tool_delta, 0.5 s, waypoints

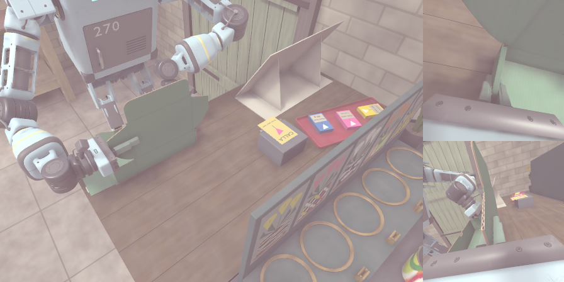R -226 587 558, 79 1 62, 62 1 -79, 3. L -95 697 733, 28 89 -37, -79 0 -61, 9. Base. Camera 736, 0 73 69, 100 0 0

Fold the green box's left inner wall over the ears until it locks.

R499528495500500500497 L517501536500501500498 B500500500
